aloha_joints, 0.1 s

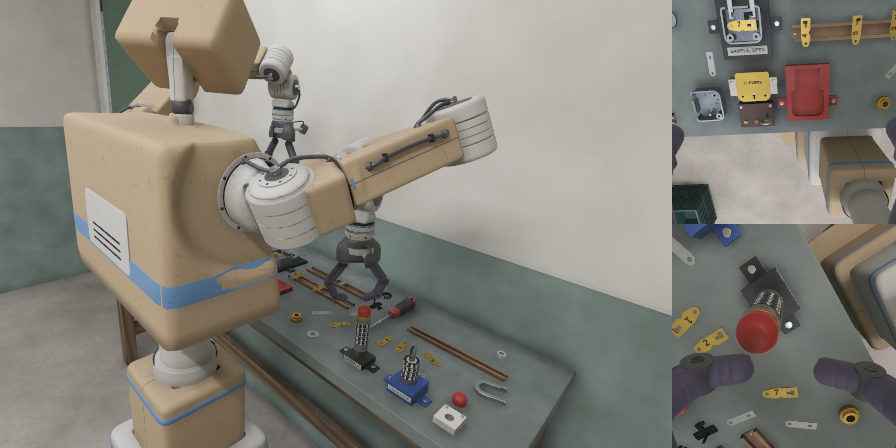R joints 116 26 -112 133 -69 10 49, 284 -206 142, 0 -4 -100, -82 57 -2, 34, tips 0 -26 130, 0 25 131. L joints 136 17 -115 87 -84 43 -118, 400 205 326, 0 0 -100, 0 -100 0, 126, tips 0 75 146, 0 -74 147. Torso joints 549. Base. Camera -314 -689 569, 69 65 -32, 70 -71 7
[2.380, 0.297, -2.009, 1.520, -1.473, 0.759, -2.054, 1.00, 0.000, 0.075, 0.146, 0.000, -0.074, 0.147, 2.028, 0.449, -1.963, 2.326, -1.202, 0.168, 0.858, 0.27, 0.000, -0.026, 0.130, 0.000, 0.025, 0.131, 0.549, 0.000, 0.000, 0.000]

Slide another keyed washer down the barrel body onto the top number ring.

[2.381, 0.298, -2.008, 1.521, -1.473, 0.759, -2.054, 1.00, 0.000, 0.075, 0.146, 0.000, -0.074, 0.147, 1.975, 0.249, -1.891, 2.220, -1.181, 0.176, 0.976, 0.27, 0.000, -0.026, 0.130, 0.000, 0.024, 0.130, 0.549, 0.000, 0.000, 0.000]
